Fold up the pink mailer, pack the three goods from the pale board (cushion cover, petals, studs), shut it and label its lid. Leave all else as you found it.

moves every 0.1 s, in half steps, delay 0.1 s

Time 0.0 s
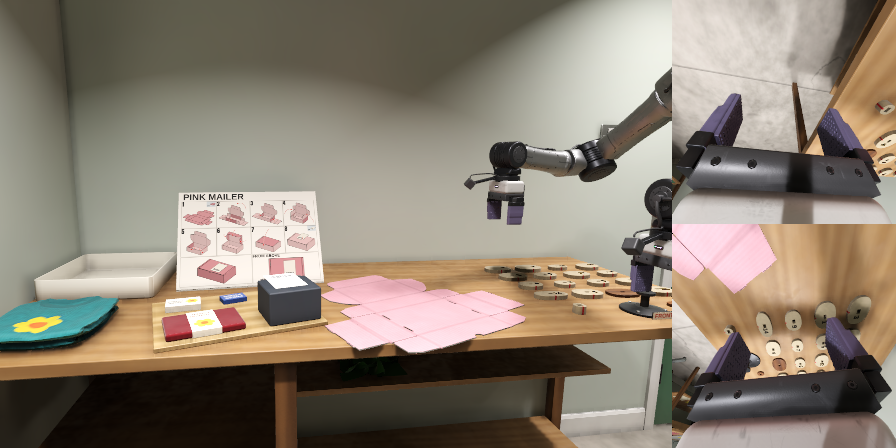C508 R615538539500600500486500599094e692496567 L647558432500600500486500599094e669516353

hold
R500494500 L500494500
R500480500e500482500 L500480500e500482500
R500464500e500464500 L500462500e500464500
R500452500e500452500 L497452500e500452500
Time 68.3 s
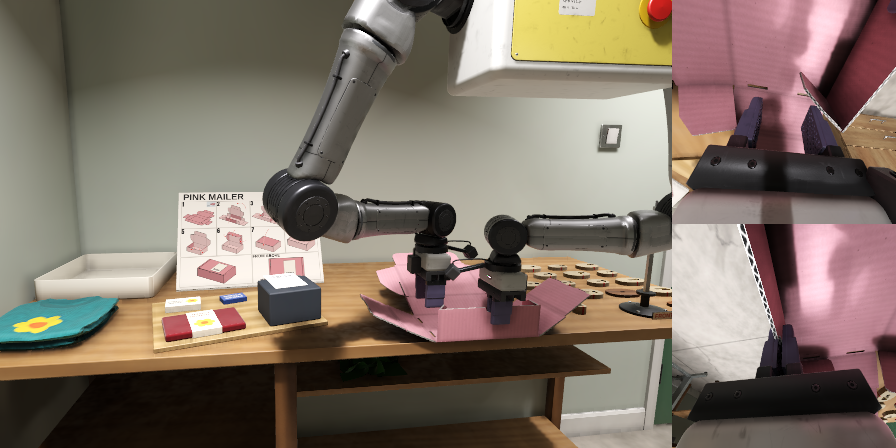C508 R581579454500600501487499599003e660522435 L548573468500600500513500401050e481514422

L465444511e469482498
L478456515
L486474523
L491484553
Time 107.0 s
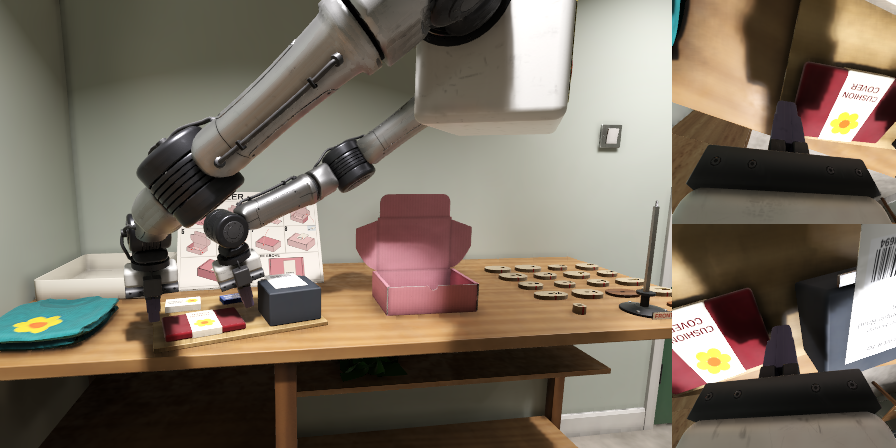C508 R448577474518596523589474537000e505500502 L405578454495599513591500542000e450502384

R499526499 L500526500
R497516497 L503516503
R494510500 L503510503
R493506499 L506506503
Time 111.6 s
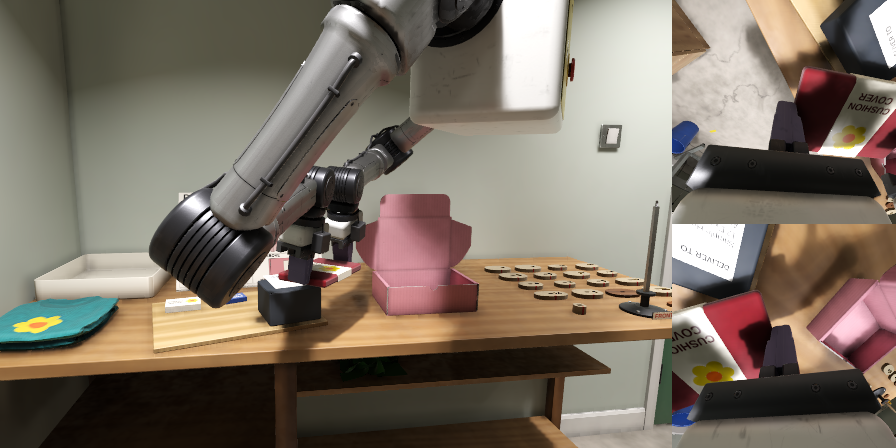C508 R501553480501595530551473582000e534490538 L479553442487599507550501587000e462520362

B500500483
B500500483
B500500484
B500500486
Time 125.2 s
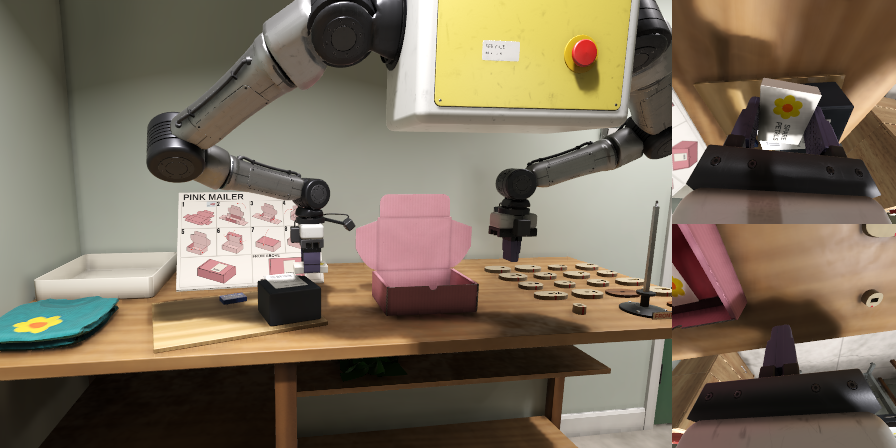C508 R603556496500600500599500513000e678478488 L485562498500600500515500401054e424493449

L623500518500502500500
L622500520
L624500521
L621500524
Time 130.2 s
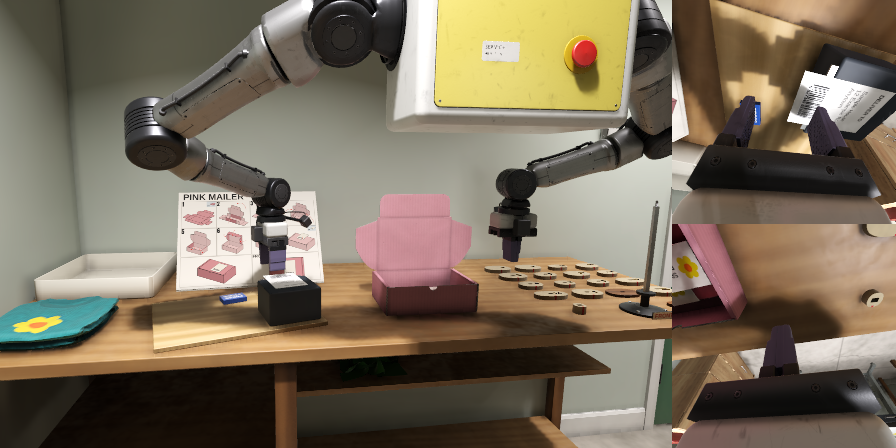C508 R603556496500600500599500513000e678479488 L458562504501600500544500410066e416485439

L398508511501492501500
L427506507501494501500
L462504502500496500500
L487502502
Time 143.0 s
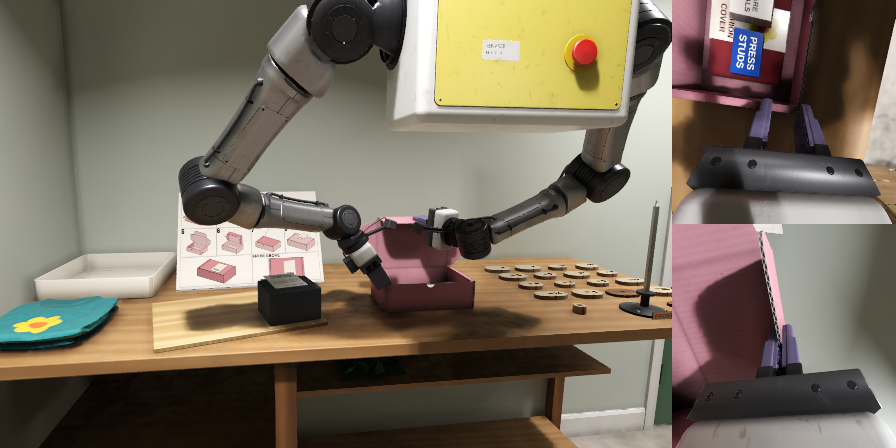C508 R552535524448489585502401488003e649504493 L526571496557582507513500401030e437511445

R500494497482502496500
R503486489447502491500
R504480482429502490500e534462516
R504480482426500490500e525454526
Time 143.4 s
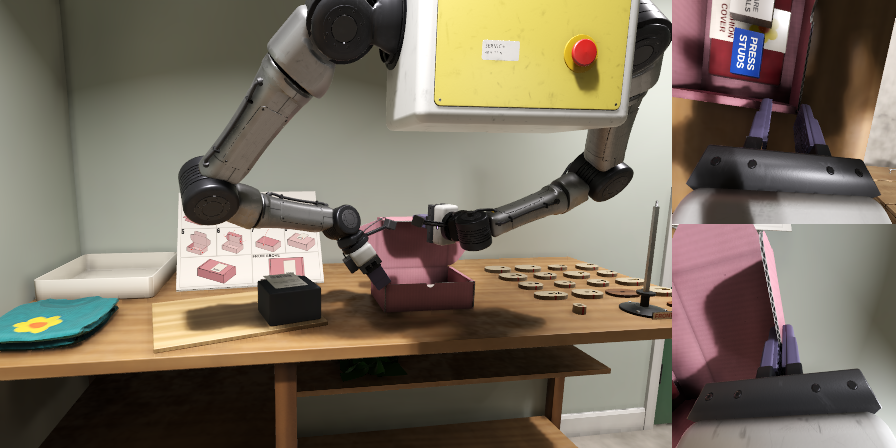C508 R552534522448504586499400504003e650503493 L526570496557582507513500401030e437511445

R501482490428500489500e515446534
R500484494429498490528e509440537
R503484497445498491500
R507484496466500495500
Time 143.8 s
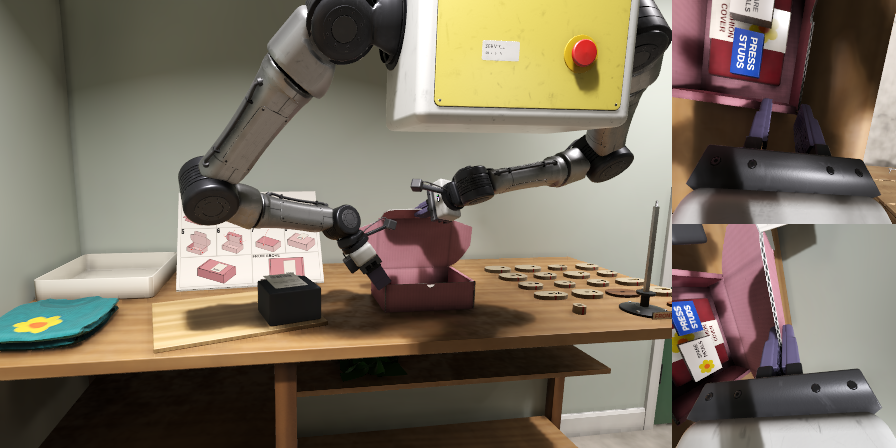C508 R552531521450544575494412547003e654492499 L526570496557582507513500401030e437511445

R519474483483500498500 L494494500
R533460468489500497500 L486480500
R543460472483502492500 L475462503
R542474488473504485500 L468448505
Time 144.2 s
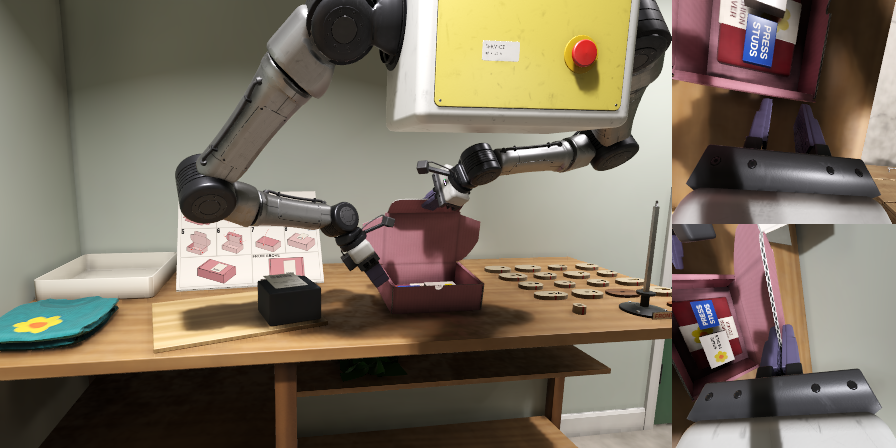C508 R556525517451558565492423563003e658486501 L525569496557582507513500401030e436510445

R540486505463508475500 L459440505
R541492515454510470500e503428528 L458438504
R546492519451512467500e501424528 L460438504
R549492519448512467500 L462440505
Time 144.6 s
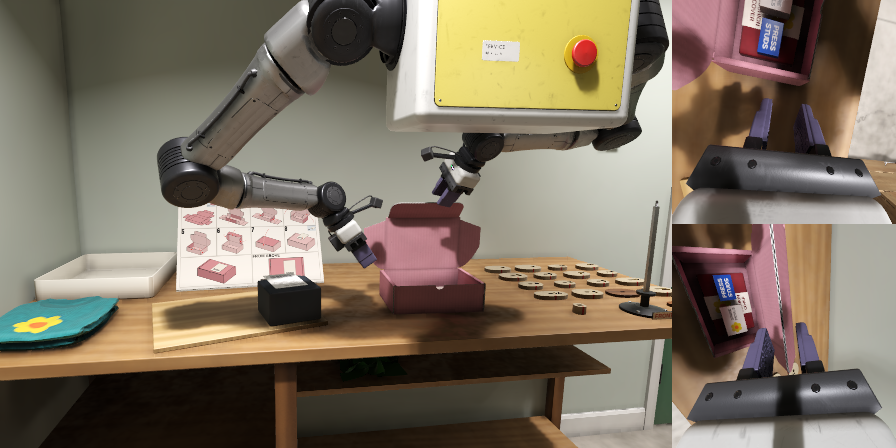C508 R566521517467582547485446583031e661474504 L516556497557582507513500401030e429503444

R547494517448512467500 L463442507
R546496516448512467500 L462444514
R547500517451510476500 L467450523
R551506521457508487500 L472460532
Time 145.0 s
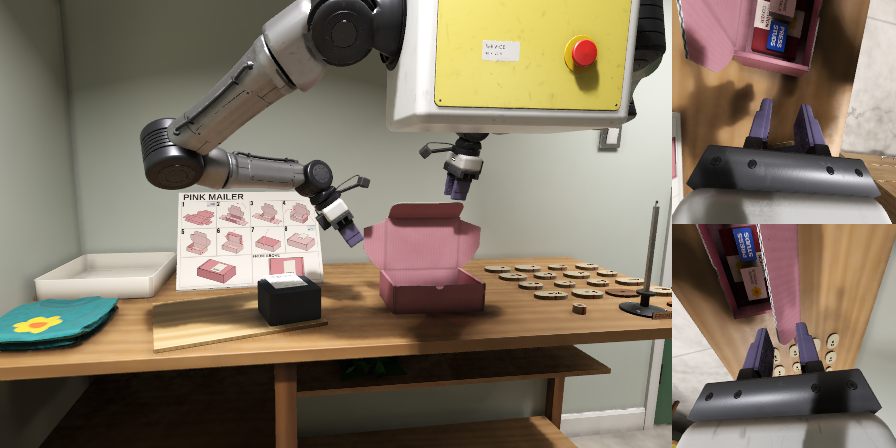C508 R575520520490598516484483597031e661462508 L509544499557582507513500401030e422494443

R560522527469504512500 L480470541
R566540535480500539500 L481476554
R569552541489500555500 L486480564
R569556544491500558500 L487482568
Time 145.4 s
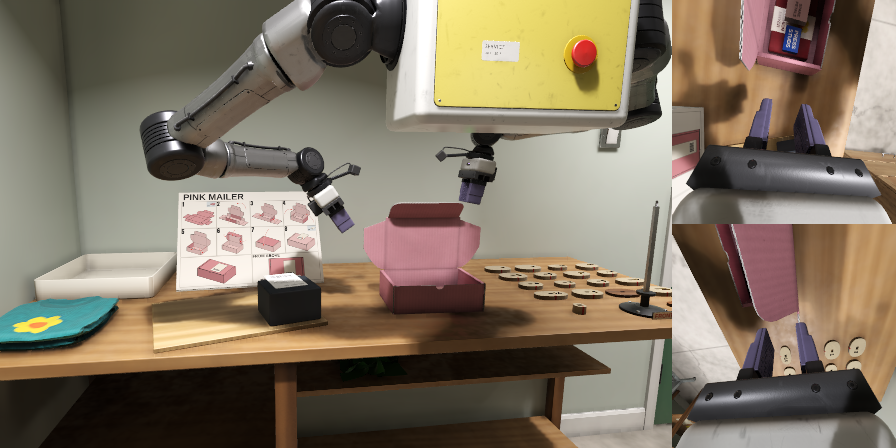C508 R588525526476597496486501599031e671463501 L504537509557582507513500401030e421491446

R562550540494502552500 L489486561
R547538531497502541500 L491492547
R527522518499500524500 L496496527
hold
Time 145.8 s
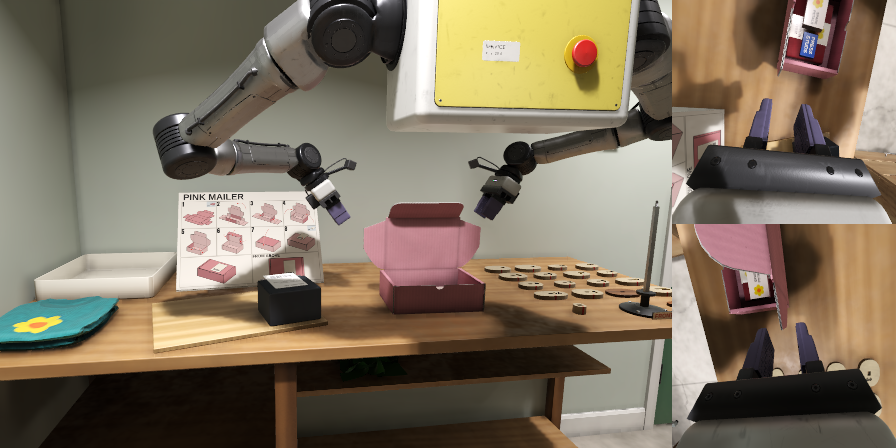C508 R598533533447584493487500599031e683469487 L502535520557582507513500401030e424491453

R500502500500500503500
hold
hold
R504514498503502500500 L517510505503500500500
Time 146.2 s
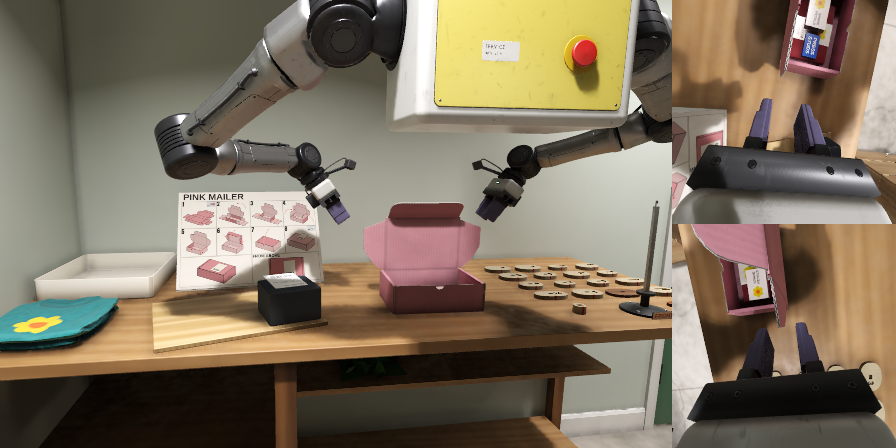C508 R600535534443582493487500599031e684470486 L502535521557582507513500401030e425491454

R508528497506502500500 L536522509504502501500
R506538494506502500500 L555544511504502501500
R494538494503502500500e493510504 L564558514504502501500
R474548495 L557560513503502500500
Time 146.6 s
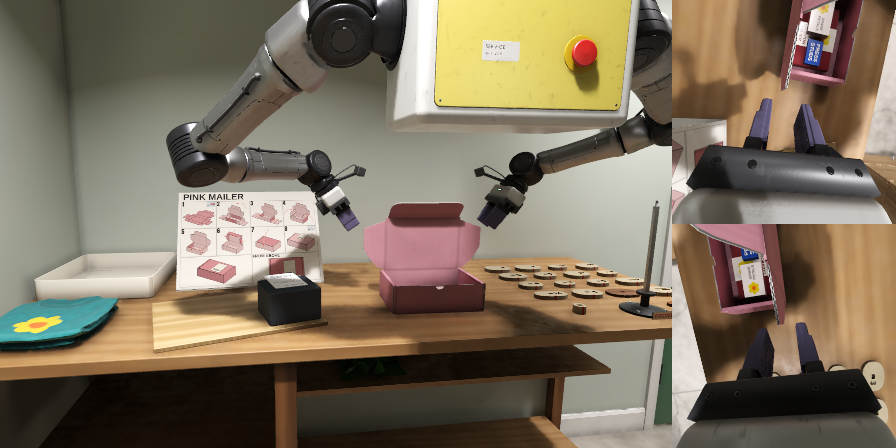C508 R600540533443582496488497599031e684472485 L510541523556582509512502401030e429495457

R462556497 L543552507
R462552497 L527542504
R474538498500500500470 L518530501500500500470
R490518502 L510514504
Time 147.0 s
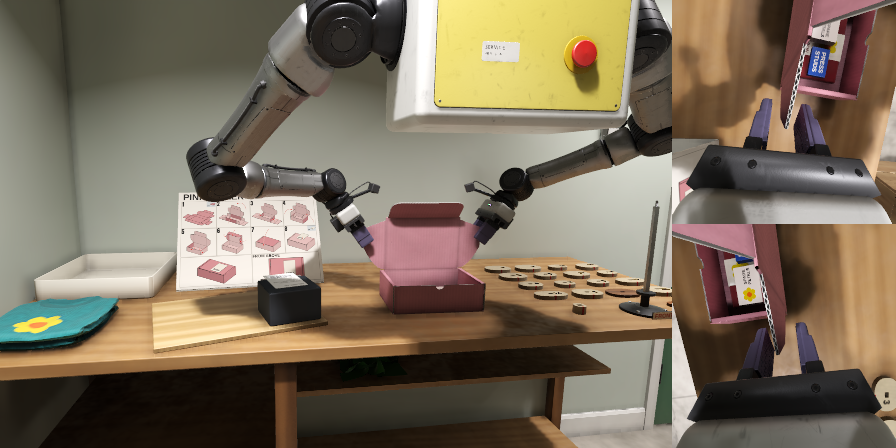C508 R594551533443582496489497599031e679477488 L519551524557582509511503401030e437502460

hold
hold
hold
hold
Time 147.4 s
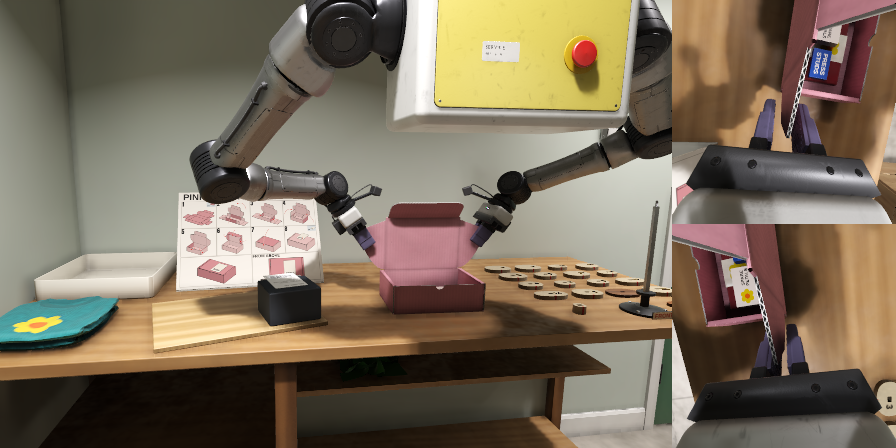C508 R593552533443582496489497599011e677479489 L520552524557582509511503401023e439503461

R500500500
hold
R501500499500504500500 L500500497500498500500
R501500493500516500500 L501500493500484500500
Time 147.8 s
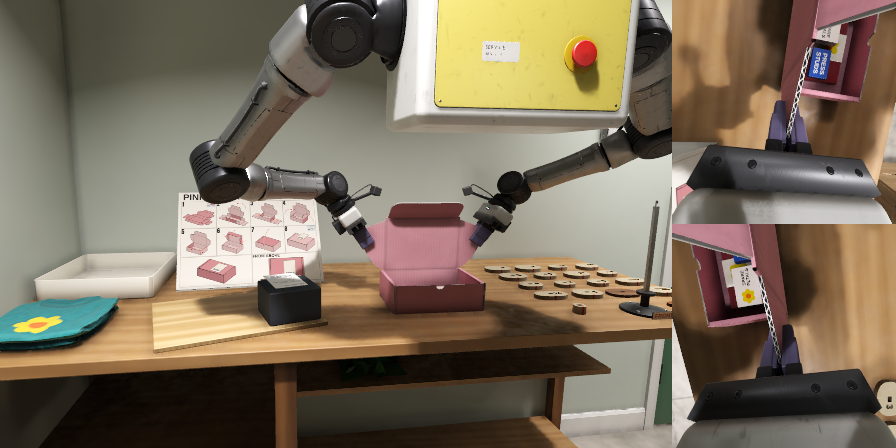C508 R593552533443582496489497599003e677479489 L519552524557582509511503401002e439503461

R501500487500532500500 L504500487501468499500e488504478
R498502479500548500500 L505502480501452499500e489512465
R497502475499558501500e523526456 L508500477500442497500e498526456
R492502473499564501500e520560436 L514502477500436497500
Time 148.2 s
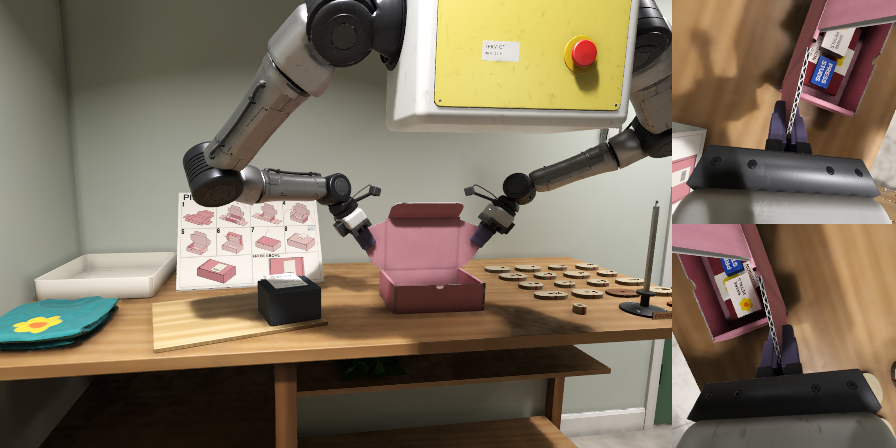C508 R593552530443581511515496599003e680478486 L520552522553581524536504407002e437504456

R491502472499568501500e511576428 L516502477500432497500
R485502475500572503500 L521502478500428497500
R483502478500574503500 L522502483500428497500
R481502482500574503500 L527502487500428497500
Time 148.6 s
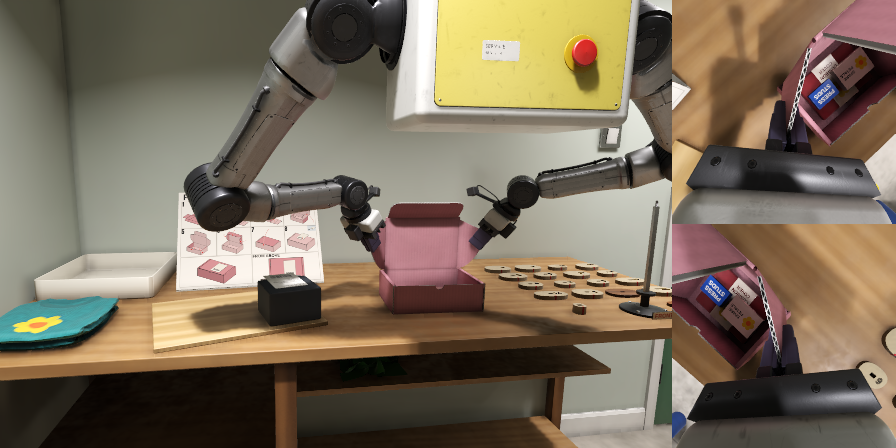C508 R591552524454580537560497580003e683491473 L523552517537580546576502435002e441514445

R478502485500574503500 L527502489501428499500
R476504485504572504500 L528504488506428497500
R474508481513572507500 L529508487514428497500
R475510479516568507500e428584454 L528510488518432495500
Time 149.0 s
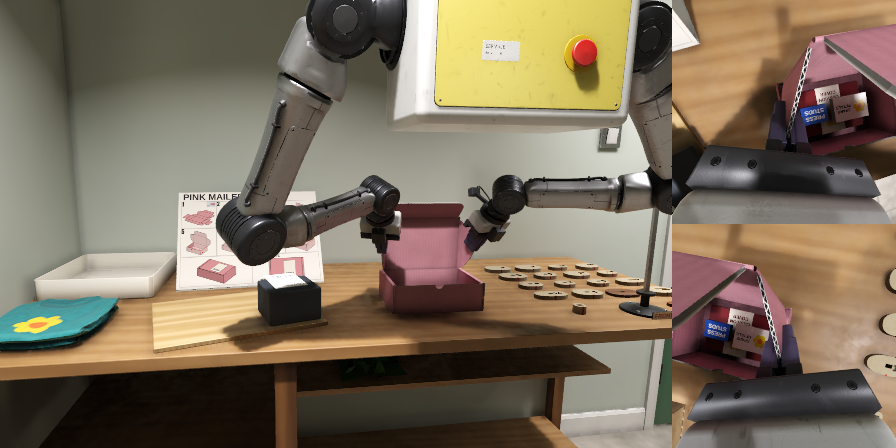C508 R586553521477578558592498540003e674507464 L529553514510578561598502481002e458528436

R478510482516562510500e428572459 L527510489518440495500
R486512486521542509500 L518512490523458497500
R493518485530524509500 L511518486531476499500
R500526480540510508500 L504526479541490503500e496502452
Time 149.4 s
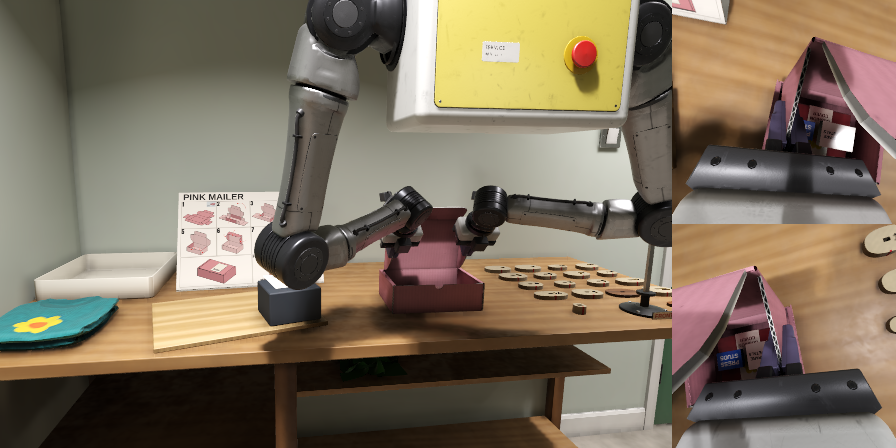C508 R582554518496570571600501505003e661522455 L533554512489570571598499517002e477537427

R504532476548504507500 L501530476548496505500e488500452
R504532479550502506500 L500532480550500506500e491500458
R504532482545500505500 L501530484544500506500e499500469
R503522489530500504500 L501520490530500504500e502500483
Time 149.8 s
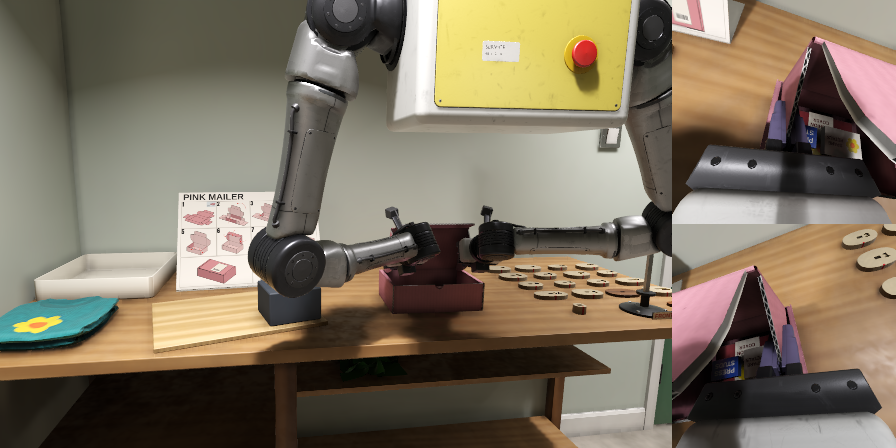C508 R582560514496544590600505502003e660526444 L534560508485544589598495520002e476537418

Le501500493
L500502500503498500500
hold
R500502500501500501500
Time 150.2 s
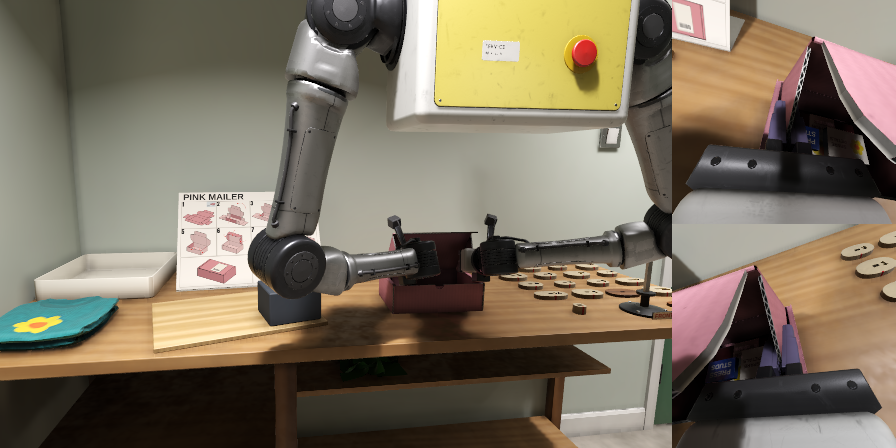C508 R583562512495531595600506503003e659527440 L534563507484532593598494519002e476537415

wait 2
L499498501500500500500
hold
R500500500500502500518
hold
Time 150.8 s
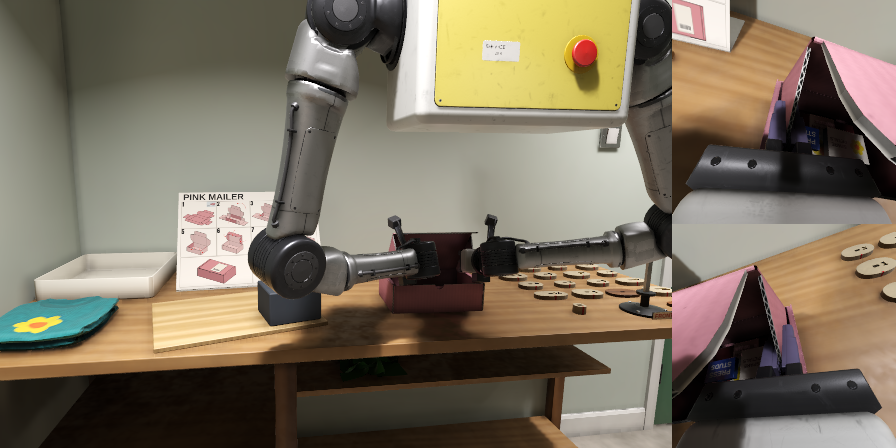C508 R583562512495531595600506503003e659527440 L534563507484531594598494519002e476537415

hold
hold
hold
hold
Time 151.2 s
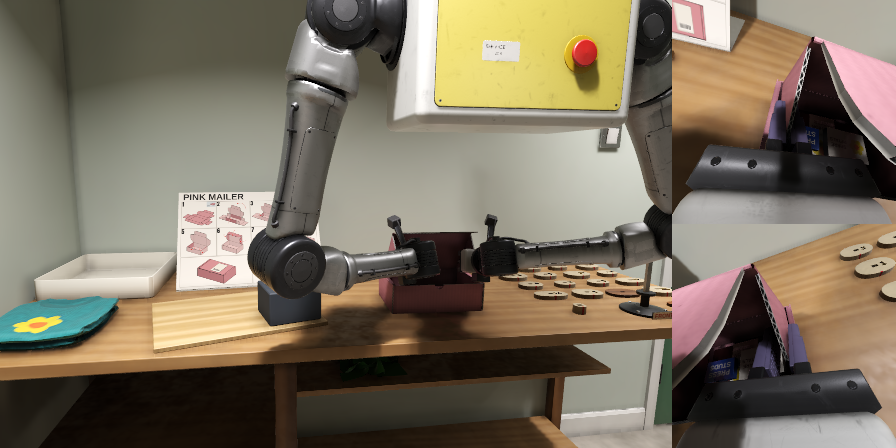C508 R583562512496531595600506502019e658527440 L534563507484532594598494519002e476537415

R500498494500498500500
R505492477500496497500
R509486462501494496500
R510484449500492494500
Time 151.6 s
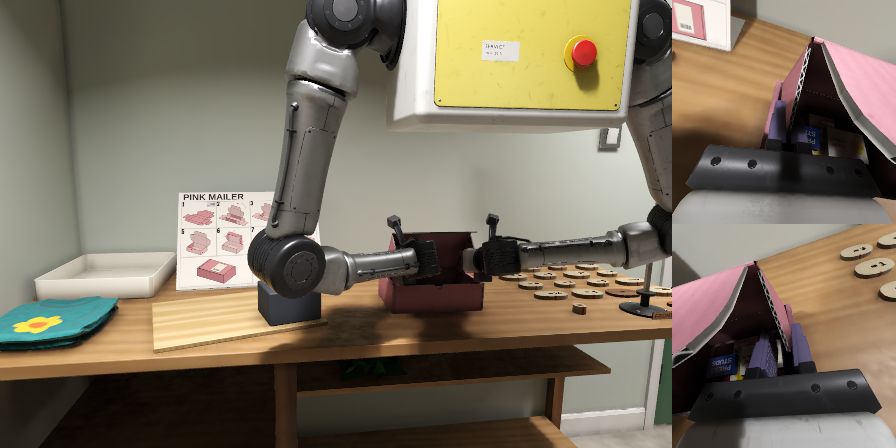C508 R583561509495531595600505504021e660526439 L534563507484532593598494519002e476537415

R510482449500492494500e531484482
R510482452503492494500e528484485
R523484464503494494500e534478488
R555488483e554462493
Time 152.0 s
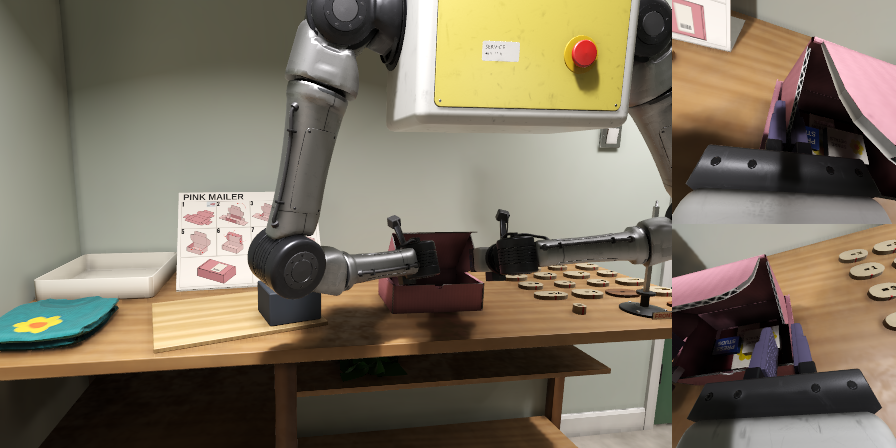C508 R585558499490531595600501510021e665523435 L534563507484532593598494519002e476537415

R581484505500498500540
R584476516500500500540
R564468520494492497540
R534462519480476489540
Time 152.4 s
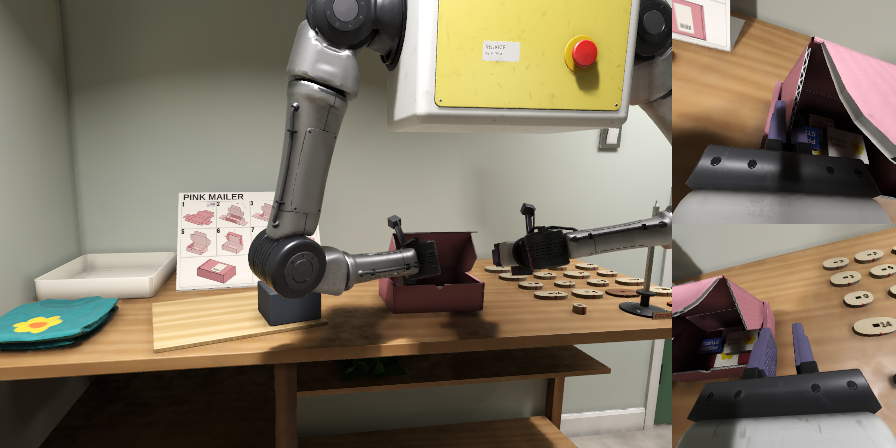C508 R600554499489531594599500511028e678514435 L534563507484532593598494519002e476537415

R513454521467460482540
R496444521461454480540
R488438522461452480537e543406580
R485438519463454481500e530410579
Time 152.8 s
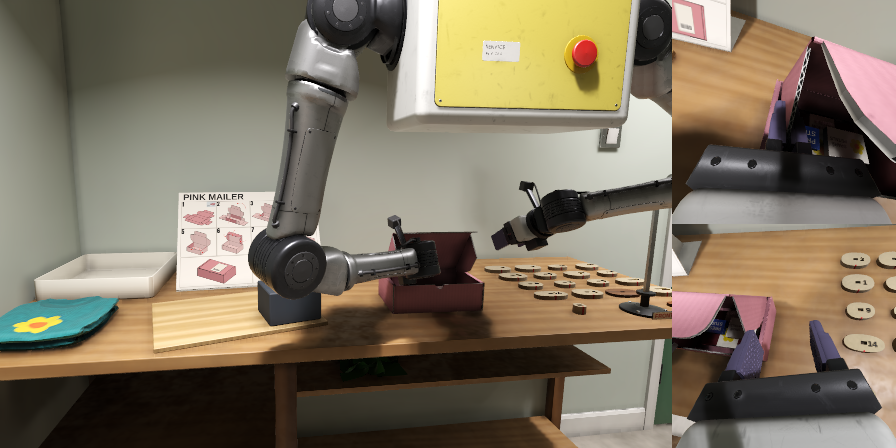C508 R602544504470554579592494538064e690497444 L534563507484532593598494519002e476537415

R486442517464456482500 L500500500
R481450515464456482500
R475458515463456481500
R465468514463454481500
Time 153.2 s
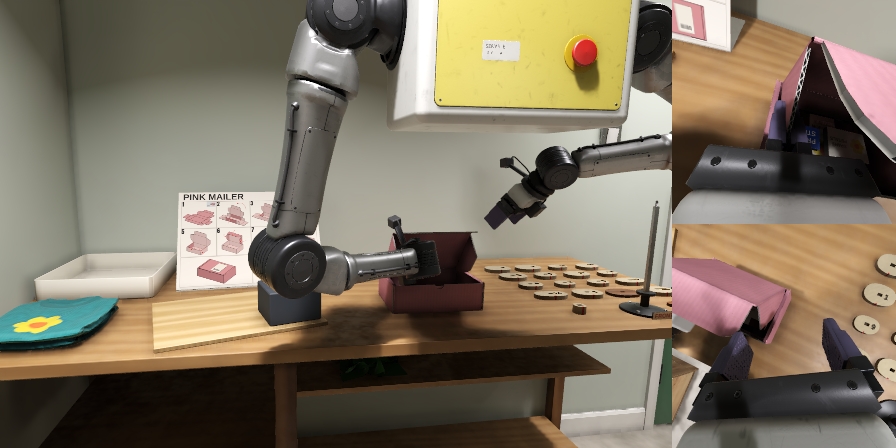C508 R599532507458575551575497567087e695481459 L534563507484531593598494519002e476537415

R454480511461454480500
R442496508460452481500
R432506507460452481500
R428512506460452481500
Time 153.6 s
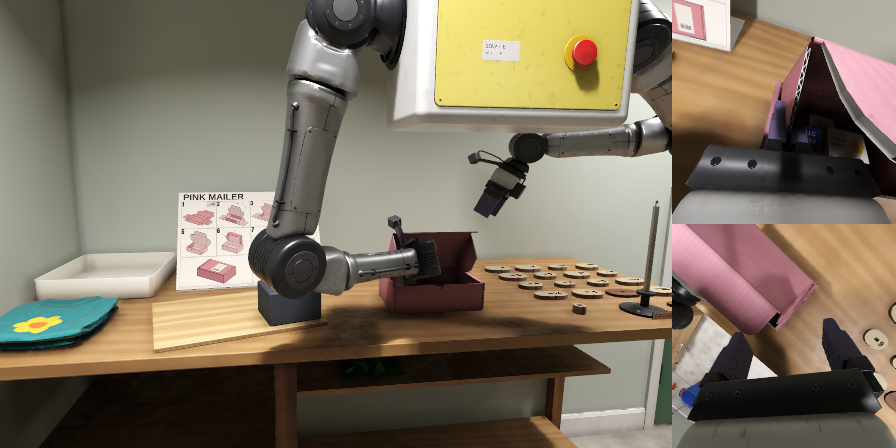C508 R589529510458590514549509587087e688478476 L534563507484532593598494519002e477537415

R428514506460452478500
R431512506460452478500
R429510507461452480500
R429510507461452480500
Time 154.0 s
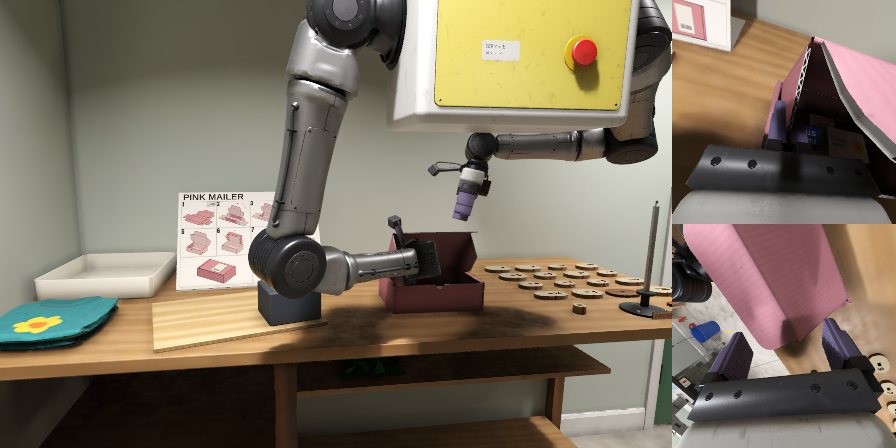C508 R575532512474593475520530593087e667483496 L534563507484532593598494519002e477537415

R434510509461452480500
R445512506464456482500
R455514501470462485500
R470520494480476489500
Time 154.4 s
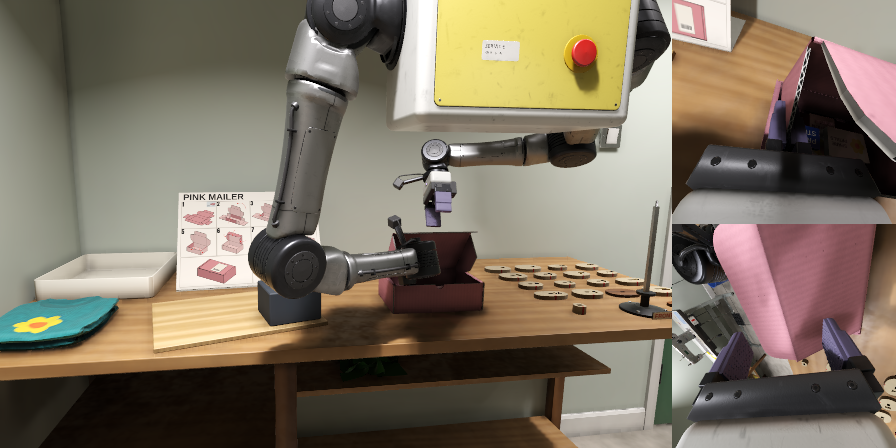C508 R562534513498584446496554584087e641485509 L534563507483532593598494519002e477537415

R481524488491488495500
R494534480
R499540475
R502536474
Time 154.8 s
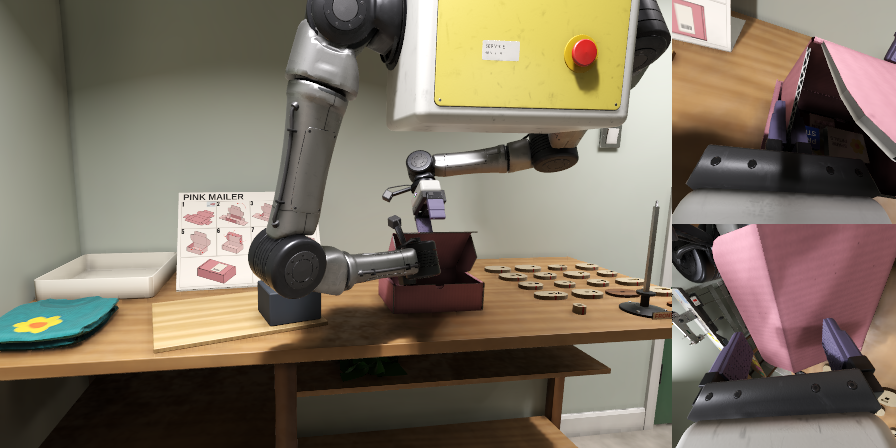C508 R558539510506581441491559580087e631488510 L534563507483532593598494519002e477537415

R502526483
R503516489506500500500
R501510493513500501500 L500500500501500499518
hold
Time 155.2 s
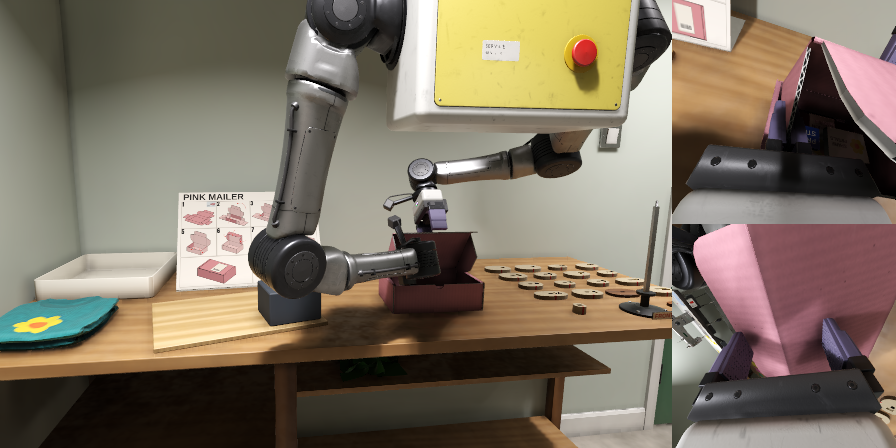C508 R559544507506582443491557582087e632491508 L534563507484532593598494519002e477537415

hold
hold
hold
hold
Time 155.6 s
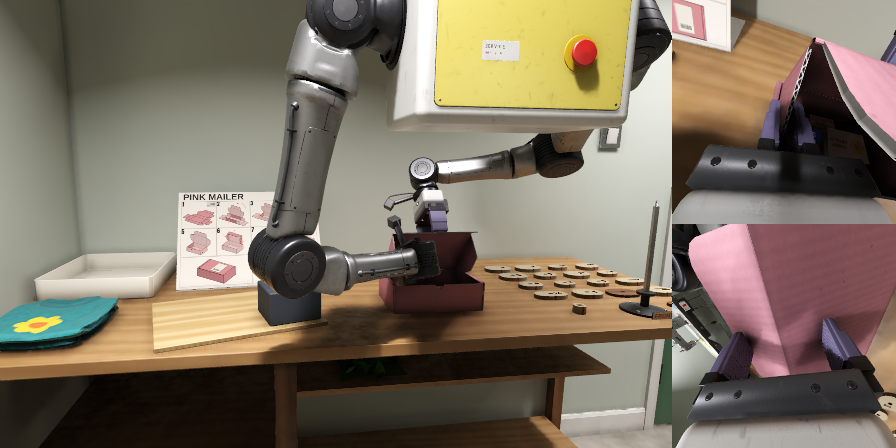C508 R559545507506584446491554584087e633491508 L534563507484531594598494519017e476537415

L500500497
L501494484500502503500
L502488466499506504500
L500484450500508506500
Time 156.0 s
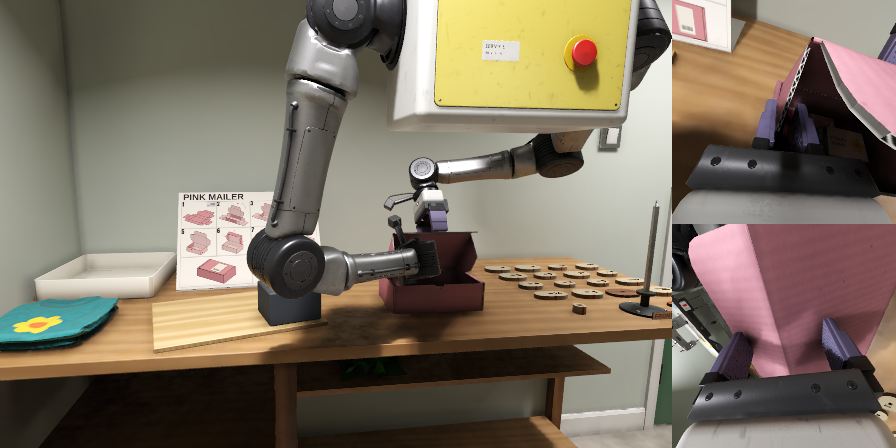C508 R559545507506584446491554583087e633491508 L534562505484531594598495518020e476537414

L500484445500510506500
L503484448500508506500e474492472
Re502494504 L498484453499508507500
L467486468
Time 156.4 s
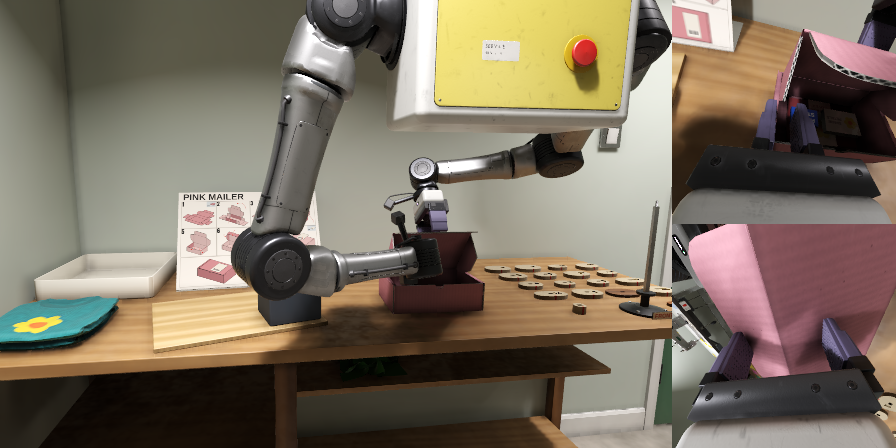C508 R559545507506584446491554583087e633491508 L534559495489531594599498513020e471535408

L429488482
L408486498500502500500
L410486513496506502480e412458505
R499502499 L429486537485520505500e406452538
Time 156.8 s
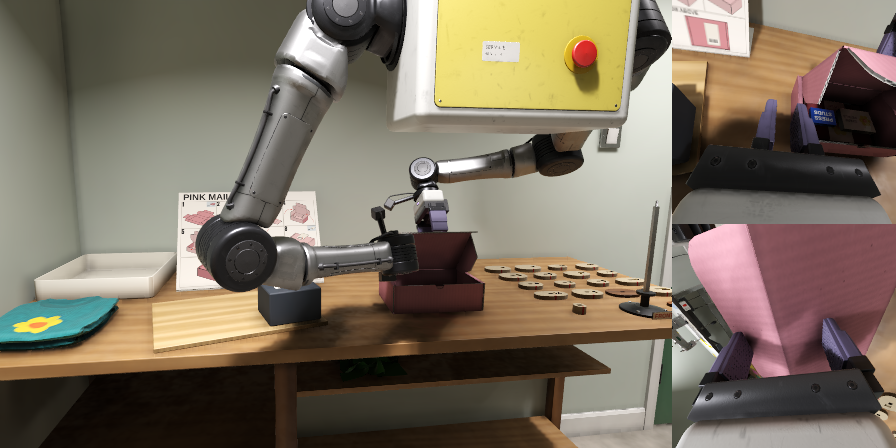C508 R559545507506584446491554583087e633490509 L520555491491531595600500509020e459530404

L449486559472536509500e401444572
L462484577466548512500e403434598
L469484584465550511500e412424615
L477488585465550511500e427416626
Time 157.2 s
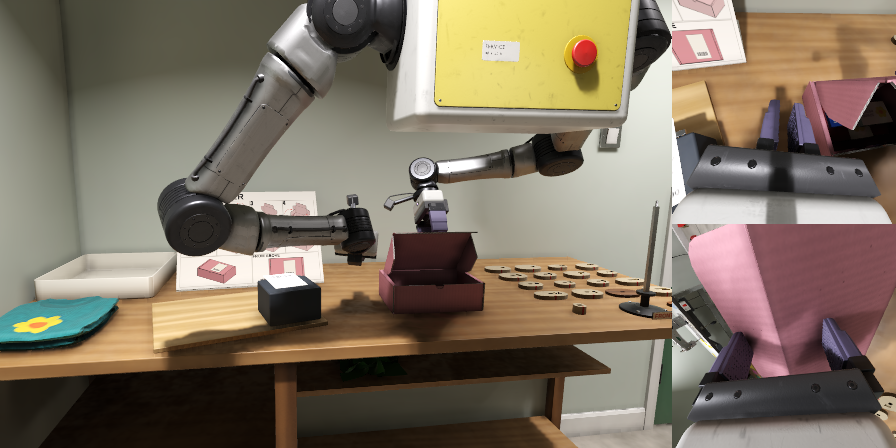C508 R559545507506584446491554584087e633490509 L511553502509546588599506487014e439519417

L484492584462550511500e444412629
L498502584461550512500e469414634
L515510580462550511500
L533520578463550509500
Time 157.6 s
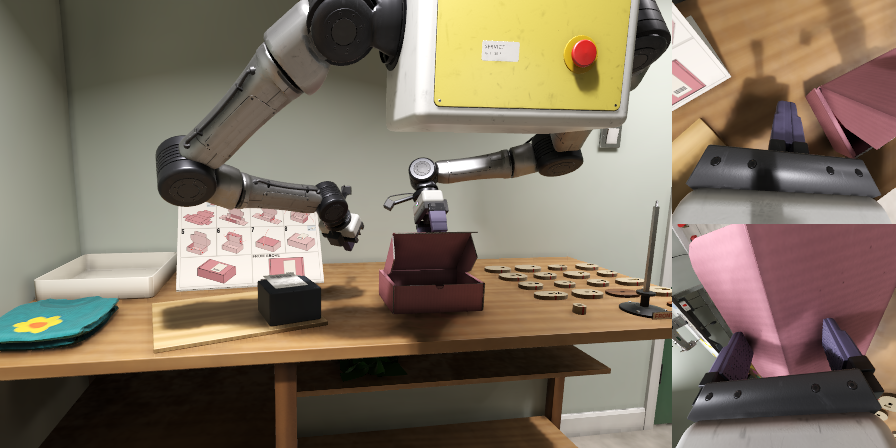C508 R558545507506584446491554583087e633490509 L508552522533570563585506448000e428502443

L541524575464548512500
L546526571464548512500
L547526567465548511500
L554530551465548511500
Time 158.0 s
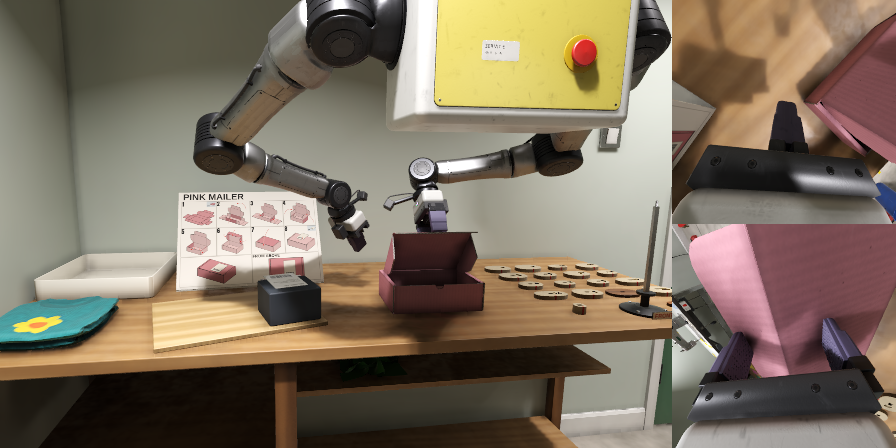C508 R558545507506584446491554583087e633490509 L516557537543585530562496422000e436489471

L564532531464548512500
L576538504464550512500
L583540485464550512500
L584542473465550511500
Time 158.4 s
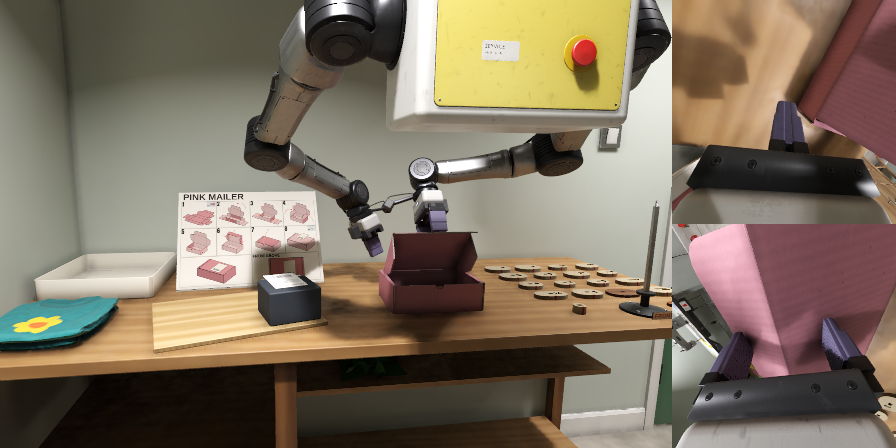C508 R558545507506584446491554583087e633490509 L528563543540592497537481409000e459488489

L581542470465548511500
L564536470472538509500
L543528472483524506500
L517520480493510504500
